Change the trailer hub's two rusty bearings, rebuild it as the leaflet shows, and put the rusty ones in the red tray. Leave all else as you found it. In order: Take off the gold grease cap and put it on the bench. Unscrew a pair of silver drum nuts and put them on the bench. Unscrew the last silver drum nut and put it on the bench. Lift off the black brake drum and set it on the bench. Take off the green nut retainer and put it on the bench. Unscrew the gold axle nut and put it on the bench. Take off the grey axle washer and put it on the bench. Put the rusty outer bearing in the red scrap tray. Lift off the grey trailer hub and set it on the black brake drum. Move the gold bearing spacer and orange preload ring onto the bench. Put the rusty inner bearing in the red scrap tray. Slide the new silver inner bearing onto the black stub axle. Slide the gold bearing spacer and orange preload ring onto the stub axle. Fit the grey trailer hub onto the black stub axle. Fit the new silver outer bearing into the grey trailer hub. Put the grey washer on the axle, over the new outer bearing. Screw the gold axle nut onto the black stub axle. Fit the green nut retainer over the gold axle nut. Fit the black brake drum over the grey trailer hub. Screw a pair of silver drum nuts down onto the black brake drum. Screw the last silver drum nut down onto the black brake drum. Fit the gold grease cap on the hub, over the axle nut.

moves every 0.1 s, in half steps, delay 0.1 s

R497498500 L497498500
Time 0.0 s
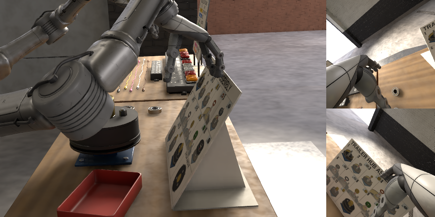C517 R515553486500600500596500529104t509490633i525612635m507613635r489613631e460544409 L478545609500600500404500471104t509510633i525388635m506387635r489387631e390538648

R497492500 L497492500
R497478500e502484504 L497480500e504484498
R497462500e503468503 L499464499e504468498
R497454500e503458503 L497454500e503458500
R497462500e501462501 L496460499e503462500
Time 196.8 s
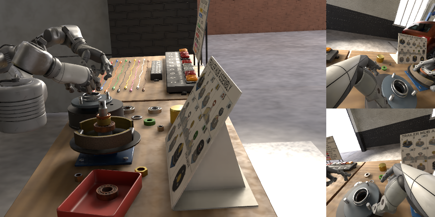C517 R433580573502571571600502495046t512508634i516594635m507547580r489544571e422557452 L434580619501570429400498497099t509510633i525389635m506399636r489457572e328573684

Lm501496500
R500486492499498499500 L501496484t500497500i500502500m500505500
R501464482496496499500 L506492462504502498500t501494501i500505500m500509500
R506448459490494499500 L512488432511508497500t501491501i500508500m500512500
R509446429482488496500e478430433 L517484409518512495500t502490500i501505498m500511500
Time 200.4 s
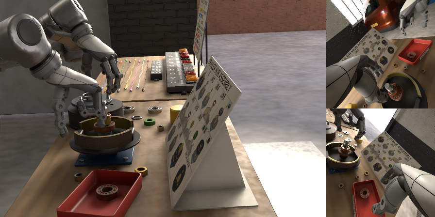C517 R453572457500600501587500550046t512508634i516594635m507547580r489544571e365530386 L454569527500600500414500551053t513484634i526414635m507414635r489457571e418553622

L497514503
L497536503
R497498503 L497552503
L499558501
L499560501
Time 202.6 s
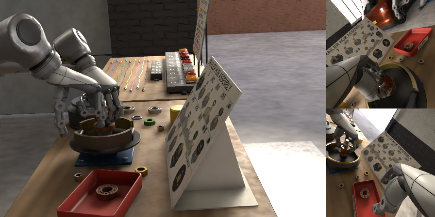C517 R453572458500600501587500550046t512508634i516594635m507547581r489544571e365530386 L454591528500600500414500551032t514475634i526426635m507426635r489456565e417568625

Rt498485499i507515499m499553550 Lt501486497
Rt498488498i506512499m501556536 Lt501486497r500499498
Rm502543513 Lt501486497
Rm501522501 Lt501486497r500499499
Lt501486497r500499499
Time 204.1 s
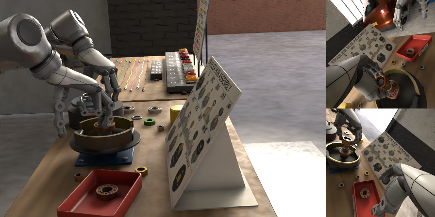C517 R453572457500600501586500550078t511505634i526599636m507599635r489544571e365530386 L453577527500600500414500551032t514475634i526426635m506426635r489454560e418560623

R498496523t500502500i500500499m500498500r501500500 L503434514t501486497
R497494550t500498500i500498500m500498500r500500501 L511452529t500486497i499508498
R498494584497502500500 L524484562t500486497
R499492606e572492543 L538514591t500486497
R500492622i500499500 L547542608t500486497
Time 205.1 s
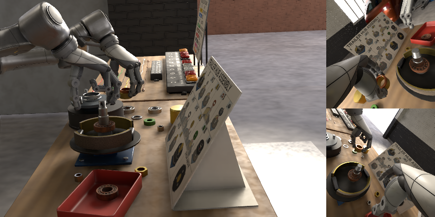C517 R454570500499600499587501549075t511505634i526596636m507597635r489544571e392528405 L469584561499600500414500551032t514475634i525426635m506426636r489454560e406564644

R497492610 L523608555t500486497
R497494596e549494577 L515604539t500486497
R498494572e536492561 L506586520t500486497
R497496550e524494545 L500566508t500486497
R496496527 L500544500t500486497
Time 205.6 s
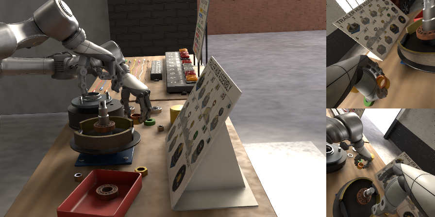C517 R454569525499600499587501549075t511505634i526596636m507597635r489544571e406525425 L474609573499600500414500551032t514475634i525426635m506426635r489454560e397577652

R497498509 L497534497t500488498i500506499
L497520497t500495499i500503499m500502499
Lt500501500i500499500m500499500
L499498499500498500500
R499498499 Lm500499500
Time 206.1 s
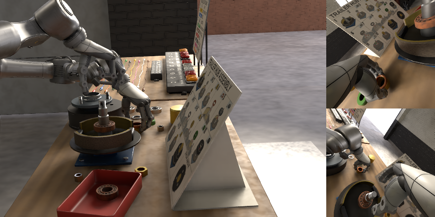C517 R454569528500600499587500549075t511505634i526596636m507597635r489544571e408525429 L474616573500600500414500551035t514477634i526425635m507426635r489454560e396582652

Lt500501500i500499500m500499500
L499498499t500502500i500497500m500497500
Lt499506500i500493500m500493500r500501502
Lt499508500i500490500m500490500r500501506
R497498497 Lt499506500r500502508
R498498496 L498498496t500502500i500496500r500502507
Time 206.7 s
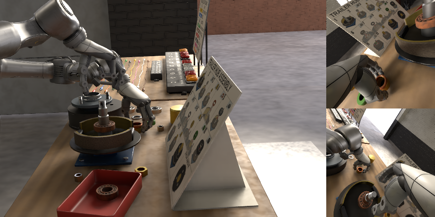C517 R454569528500600500587500549075t511505634i526596636m507597635r489544571e408525429 L474616573499600500413500550047t513482634i526418636m507418636r489455562e396582652

R498498496 Lr500501505
hold
L499496499r500500502
hold
R497504497 L499490499
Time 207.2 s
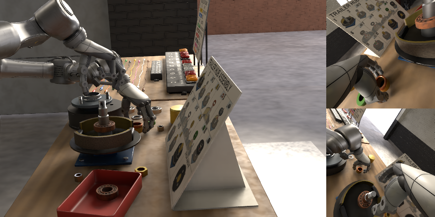C517 R454569527500600500587500549075t511505634i526596636m507597635r489544571e408525428 L474616572499600500413500550053t513484634i526414636m507414636r489456570e396582652

R497522497 L499468499
R499542499 L497442500t500502500i500498500m500498500
R497554500 L497418503t499506500i500494500m500494500
R496556499 L496402513t499509500i500491500m500491500
R497556497 L490390534t499509500i500491500m500491500
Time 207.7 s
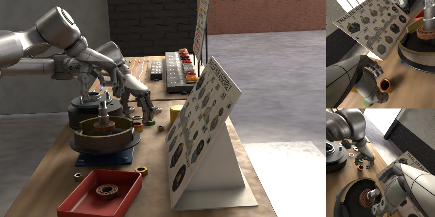C517 R454576527500600499587501549075t511505634i526596636m507597635r489544571e409529428 L474606572500600500413500550057t513486634i526412636m507412636r489457571e397576652

R497556497 L483394561
R497556500 L476416593
R499554501t500502500i500499500m500498500 L472450614
R499550501t501506500i500495500m500494500 L469486625501502501500
R499540499t501509500i500492500m500491500e504524498 L469514628
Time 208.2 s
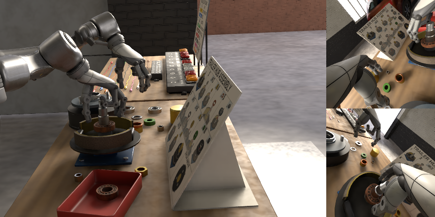C517 R454591527500600500587500549075t511505634i526596636m507597635r489544571e411539427 L470584590500600500413500550075t511495634i526403636m507403636r489457571e388563662

Rt502511500i500490500m500489500 L469538625e409488555
R497504497t502511500i500489500m500489500 L470552615e414492548
Rt500501500i500497500m500499500 L473558598500500500500e430494533
Rt500509499i499497499m500497498r500500498 L479556577
Rt501520497i499492499m500492497r500500497 L486546556
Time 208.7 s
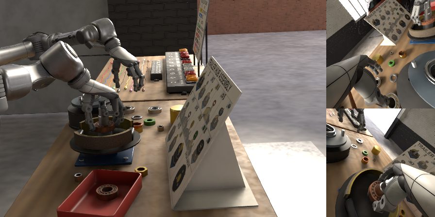C517 R454596527500600500587500549056t513514634i526587636m507586636r489544571e412542427 L463593621500600500414500551075t511495634i526403636m507403636r489457571e366559676

Rt502526495i499488498m500488497r500500497 L490532534
Rt501524496r500500497 L493516516
Rt502526495i499485498m500486497r500500497
Rt502526495r500500497
Rt502526495r500501497
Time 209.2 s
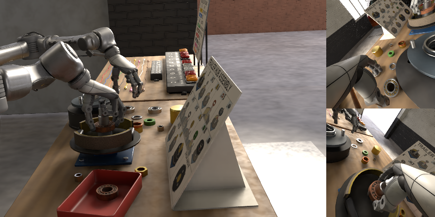C517 R454596527500600499587501549054t513516634i526587635m507586635r489544567e412542427 L461601629500600500414500551075t511495634i526403636m507403636r489457571e360559678

Rt502526495r500501497
Rt502526495r500501497
R499496499t502527495r500501497
R499492499t502527495
R499482499t502527495r500501498
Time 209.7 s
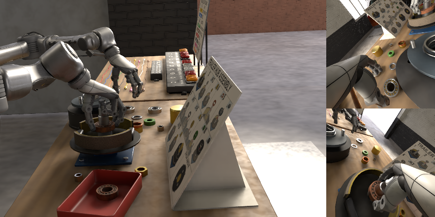C517 R454596527500600499587501549054t513516634i526586635m507586635r489545562e412542427 L461601629500600500414500551075t511495634i526403636m507403636r489457571e360559678

R497462497t502527495r500501499
R497442497t502527495
R497428500t502527495
R497422500t502527495
R499420499t502527495
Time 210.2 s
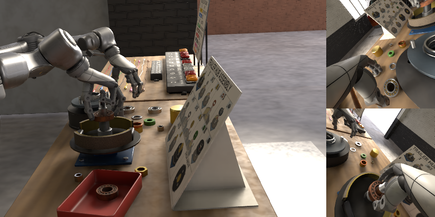C517 R454586527500600500587500549054t513516634i526586635m507585635r489546560e411536427 L461601629500600500414500551075t511495634i526403636m507403636r489457571e360559678

R497422497t502527495e489454506
R497428497t502527495e487456505
R498438490t502527495
R501460470t502527495
R503486442t502527495
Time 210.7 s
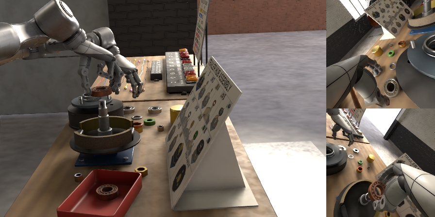C517 R454568527500600500587500549054t513516634i526586635m507585635r489546560e407525428 L461601629500600500414500551075t511495634i526403636m507403636r489457571e360559678

R503514409t502527495
R504534388t502527495
R505546378t502527495e444532411
R505552378t502527495e438534414
R503554381t502527495e434532421
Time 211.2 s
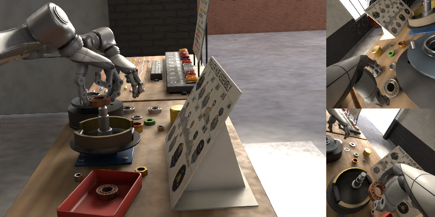C517 R455572505500600500587500549054t513516634i526586635m507585635r489546560e397529410 L461601629500600500414500551075t511495634i526403636m507403636r489457571e360559678

R503556381t502527495e433534428
R505556381t502527495m499487498e432524438 L499498499
R505556381t502527495
R504556382t502527495
R504552385t502527495m500487497
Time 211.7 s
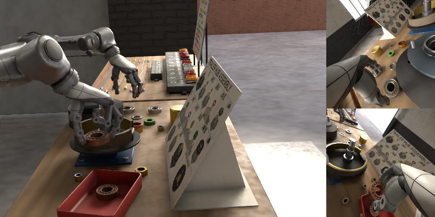C517 R457587474500600500587500550054t513516634i526586635m507585635r489546560e379536392 L461601629500600500414500551075t511495634i526403636m507403636r489457571e360559678

R504546397t502527495
R503538412t502527495
R501528435t502527495
R500516456t502527495
R499506477t502527495
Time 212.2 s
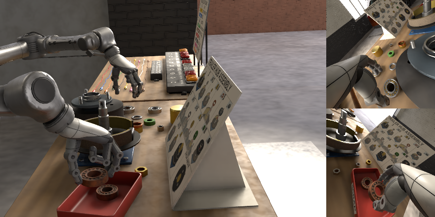C517 R458599450500600500587500550054t513516634i526586635m507585635r489546560e366540384 L461601629500600500414500551075t511495634i526403636m507403636r489457571e360559678

Rt502527495
Rt502527495
Rt502527495
Rt502527495
Rt502527495
R499496501t502527495
R497496503t502527495
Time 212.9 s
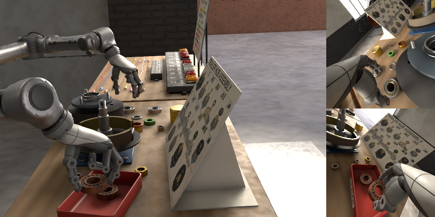C517 R458600447500600500587500549054t513516634i526586635m507585635r489546560e364540383 L461601629500600500414500551075t511495634i526403636m507403636r489457571e360559678

Rt502527495
Rt502527495
Rt502527495
R499498499t502527495
R500512500t502527495
R499532501t502527495
R497548500t502527495e510516501
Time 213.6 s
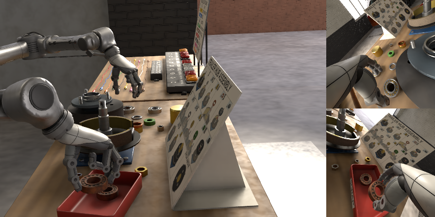C517 R458601448500600500587500549054t513516634i526586635m507585635r489546560e365540383 L461601629500600500414500551075t511495634i526403636m507403636r489457571e360559678

R497550500t502527495
R497548500t502527495
R497544500t502524495i498488498m500488497
R499528499501498499500t501511499i499494500m500495499
Rt500499500i501500500m500500501
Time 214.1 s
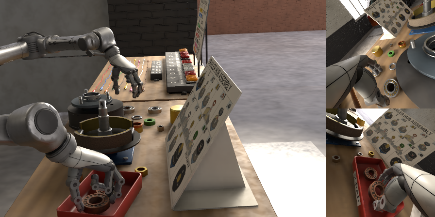C517 R458614448499600499587501549054t513516634i526586635m507585635r489546560e366545383 L461601629500600500414500551075t511495634i526403636m507403636r489457571e360559678

Ri500501500m500501500
Ri500501500
Rt500500499m500501499
Rt500499500i500502500m500502500
Rt500498500i500503500m500503500
R499484501t500498500i500502500m500502500 L497512500
R499464501r500499503 L496532499
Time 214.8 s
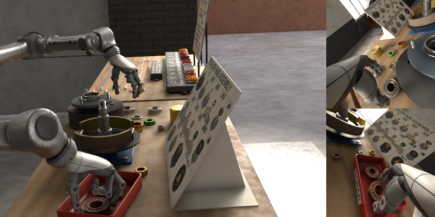C517 R458615448500600500587500550060t512512634i526590635m507589636r489546560e366546383 L461601629500600500414500551075t511495634i526403636m507403636r489457571e360559678

R497446500i499499500r500499506 L496548499
R497436500t500501500 L496552499t500499500m500501500
R497422503r500499506 L497550497t501496500i500504500m500504500
R496408507r500499505 L497544497t501492500i500507500m500508500
R489400517r500498504e502462510 L497528500t502490500i500510500m500510500
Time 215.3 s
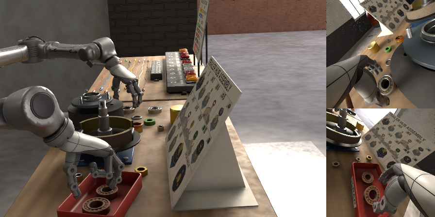C517 R458602448500600500587500550062t512512634i526590635m507590635r489545567e365541383 L461612629499600500414500551073t511494634i526404636m507404636r489457571e359564678

R484398529e503460511 Lt502489500i500511500m500511500
R480406536 Lt502490500i500511500m500511500
R478422535r500500501 Lt500496500i499502500m500502499
R484440529 L499498499t501485498i499505499m500505498r500500497
R489456520 Lt502474495i498509498m500509496
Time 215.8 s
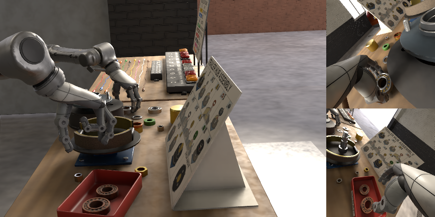C517 R454578455500600500587500550061t512512634i525590635m507590635r489543571e364532385 L461616629500600500414500551055t512486634i526414636m507415636r489457571e359566678

R492474512 Lt502474495i499511498m500510497r500500497
R496488504 Lt502473495i499515498m500514497r500500497
Lt502474495r500500497
Lt502474495r500500497
Lt502474495r500499497
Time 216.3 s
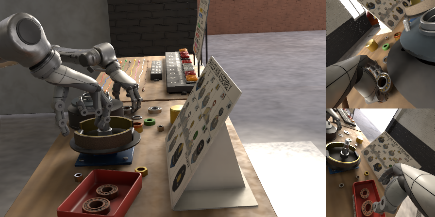C517 R453572458500600500587500550061t512512634i525590635m507590635r489543572e365530386 L461616629499600500414500551054t513484634i526413635m507414635r489456566e359566678

Lt502473495r500499497
Lt502473495r500499497
R497500497500502500500 Lt502473495
Lt502473495r500499498
Lt502473495
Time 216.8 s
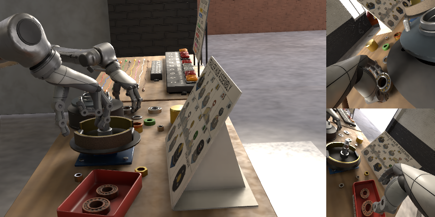C517 R453572458500600500587500550061t512512634i525590635m507590635r489543572e365530386 L461616629500600500414500551053t513484634i526414635m507414635r489455562e359566678

Lt502473495r500498499
Lt502473495
L497490500t502473494
L499466501t502473494
L499436499t502473495
L497402489t502473495
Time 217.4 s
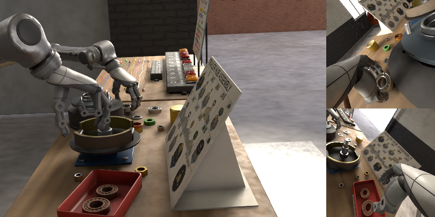C517 R453573458500600500587500549061t512512634i525590635m507590635r489543572e365530386 L461612629500600500414500551053t513484634i526414635m507414635r489453560e359565678

L496386472t502473495
L494384445t502473494
L494398422t502473494
L493412405t502473494
R499498499 L492424396t502473494
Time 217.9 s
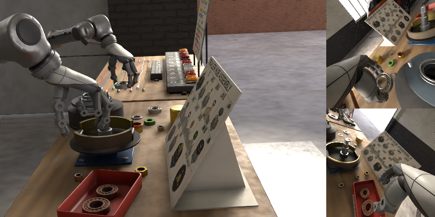C517 R453573457500600500587500549061t512512634i525590635m507590635r489543572e365530386 L460586617500600500414500551053t513484634i526414635m507415635r489453560e364557676

L490436386t502473495
L488444381t502473495
L490454377t502473495
L490458377t502473494
L490466377t502473494e585486431
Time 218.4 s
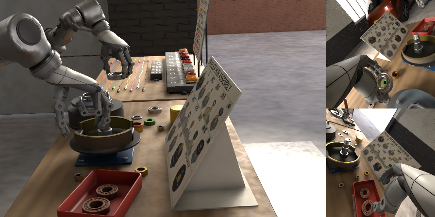C517 R453572457500600500587500549061t512512634i525590635m507590635r489543572e365530386 L458572587499600500414499551053t513484634i526414635m507415635r489453560e383556666

L490470374t502473494
L488476373t502473495
L488480373t502473495
L488488373t502473495
L488492376t502473494
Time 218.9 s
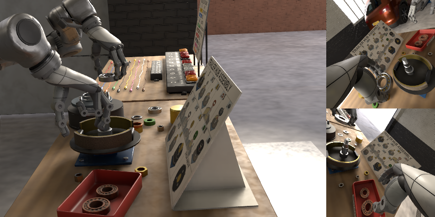C517 R453572457500600500587500549061t512512634i525590635m507590635r489543572e365530386 L456566555499600501414499551053t513484634i526414635m507415635r489453560e404552647

L489500384t502473494
L490506400t502473494
L492516427t502473495
L495522453t502473495
L497530480t502473495
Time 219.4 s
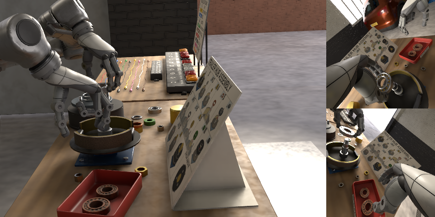C517 R453573457500600500587500549061t512512634i525590635m507590635r489543572e365530386 L454569529499600501414499551053t513484634i526414635m507415635r489453560e417551625

L497534497t502473495
L497538503t502473494
L497538503t502473494
L497542503t502473494
L499542501t502473495
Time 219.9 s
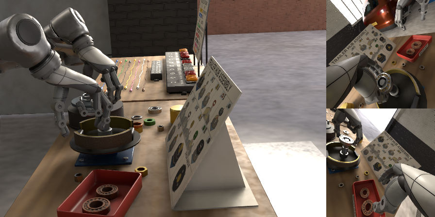C517 R453573457500600500587500549061t512512634i525590635m507590635r489543572e365530386 L454578528500600500414499551053t513484634i526414635m507415635r489453560e418557624

L499544501t502473495
L497542503t502473495
L497544503t502473494
L497542500t502472494
L497540500t502473494
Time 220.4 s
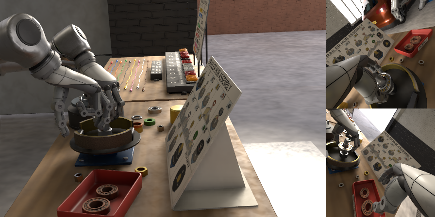C517 R453573457500600500587500549061t512512634i525590635m507590635r489543572e365530386 L454590528500600500414500551053t513484634i526414635m507415635r489453560e417565625

L496532502t502473495
L496518502t502473495
L497504500t502473495
Lt502473494
Lt502473494
Lt502473494
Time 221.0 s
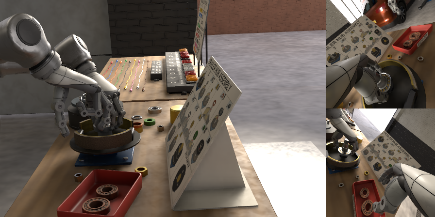C517 R453573457500600500587500549061t512512634i525590635m507590635r489543572e365530386 L454596528500600500414500551053t513484634i526414635m507415635r489453560e416570626

Lt502473495
L497498500t501482497i499509499m500509498
Lt500496500i500502500m500502500
L497498500500498500500t500501500i500499500m500499500
hold
Li500499500m500499500
Lt500501500i500499500m500499500
L497490503t500503500i500496500m500496500
L497470503t499507500i500493500m500492500r500502504e503476500
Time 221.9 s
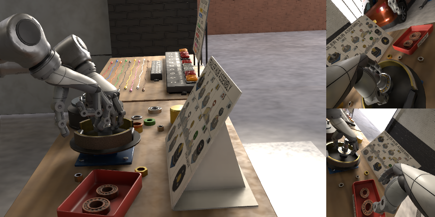C517 R453573457500600500587500549061t512512634i525590635m507590635r489543572e365530386 L454596528500600500414500550058t512487634i526412635m507413635r489453560e416570625

L499446501500502500500t499509500i500491500m500490500r500503507
L499430501t499506500i499494500m500494500r500503507
L499426501i499498500r500501506
L499426501r500500504
L499426501t501497500i500502500m500502500r500500503
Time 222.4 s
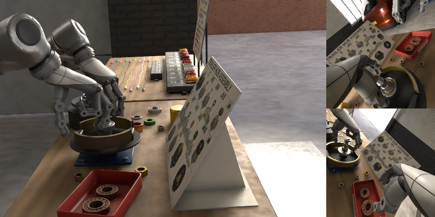C517 R453573457500600500587500549061t512512634i525590635m507590635r489543572e365530386 L454584528499600500414499551076t511495634i526403635m507403635r489456568e417561624

L500430503t501493500i500506500m500506500r500500502
L502442510t502490500i500509500m500509500
L509470528t500498500i500501500m500501500
L521502550t500491500i500504500m500504499r500500499
L532536574t500499500i500502500m500502500r500501500
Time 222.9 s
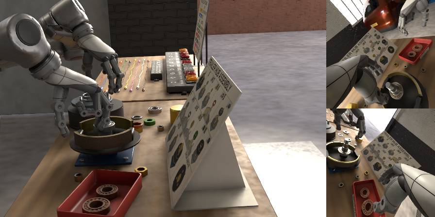C517 R453573457500600500587500549061t512512634i525590635m507590635r489543572e365530386 L455569529500600500414499551061t512488634i525410635m507410636r489456571e417552624

L538556588t501496500i500505500m500505500
L539570595t500496500r500500501
L539574595t500501500i500501500m500501500
L539576595t500497500i500502500m500502500
L538574591t500501500i500501500m500501500e455538556
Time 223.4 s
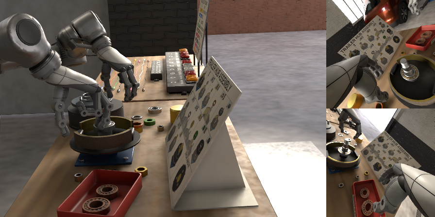C517 R453572457500600500587500549061t512512634i525590635m507590635r489543572e365530386 L464583551499600500414499551053t513483634i525414635m507413635r489457572e409562641

L535568583e462532543
L529556569e468524533
L523540552t500501500
L514524535
L505510518
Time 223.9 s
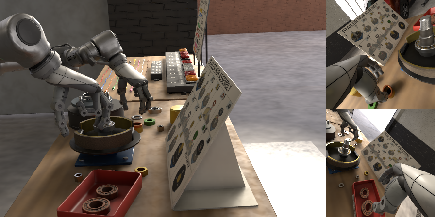C517 R453572457500600500587500549061t512512634i525590635m507590635r489543572e365530386 L473599570499600500414499551053t513484634i525415636m507414635r489457572e399570652

L500502506
hold
hold
hold
L497518503
L494540506
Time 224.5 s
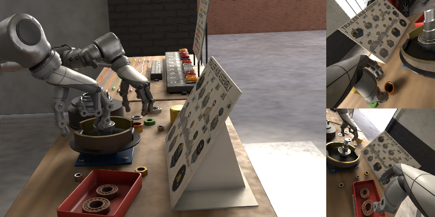C517 R453572457500600500587500549061t512512634i525590635m507590635r489543572e365530386 L474601572499600500414499551053t513484634i525415636m507414635r489457572e398570653

L494554506
L497552503t500498500i500502500m500502500
L497548500t501495500i500505500m500505500
L497538500t501492500i500509500m500508500
L497522500t502490500i500510500m500510500
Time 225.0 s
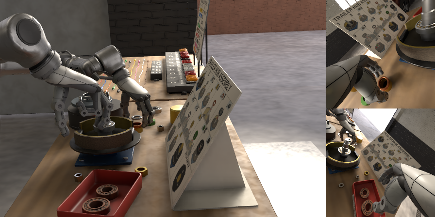C517 R453572457500600500587500549061t512512634i525590635m507590635r489543572e365530386 L474613573499600500414499551050t513482634i525416636m507416635r489457572e396577653

Lt502490500i500511500m500511500
Lt501491500i500505500m500505500
Lt500499499i500502499m500501499
Lt500493498i499503498m500502498r500500498
Lt501488497i499506498m500506498r500500497
Lt501486497i499507499m500506498r500500497
